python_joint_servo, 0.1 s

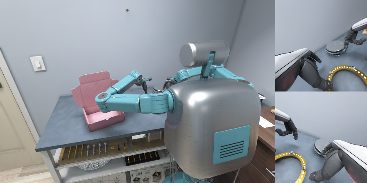R joints 106 20 -91 121 48 -88 121, 507 21 84, 9 35 -93, 98 -20 2, 49, tips 15 3 124, 15 90 125, 6 44 74. L joints 82 59 -61 121 69 -63 54, 538 161 86, -7 -36 -93, -97 23 -2, 49, tips 15 -3 125, 15 -90 125, 6 -44 74. Torso joints 162. Base. Camera -435 484 644, 85 -22 -48, -25 -97 -1
right.servo_j([1.859, 0.354, -1.580, 2.115, 0.835, -1.536, 2.106])
right.gripper.move(0.049)
right.move_thumb(0.015, 0.003, 0.124)
right.move_index(0.015, 0.090, 0.125)
right.move_middle(0.006, 0.044, 0.074)
left.servo_j([1.432, 1.022, -1.066, 2.106, 1.202, -1.099, 0.936])
left.gripper.move(0.049)
left.move_thumb(0.015, -0.003, 0.125)
left.move_index(0.015, -0.090, 0.125)
left.move_middle(0.006, -0.044, 0.074)
torso.move(0.162)
base.move(0.000, 0.000, 0.000)

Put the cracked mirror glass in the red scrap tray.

right.servo_j([1.866, 0.475, -1.567, 2.024, 0.874, -1.363, 1.892])
right.move_thumb(0.015, 0.004, 0.124)
left.servo_j([1.506, 0.849, -1.112, 1.960, 1.146, -1.146, 0.979])
left.gripper.move(0.048)
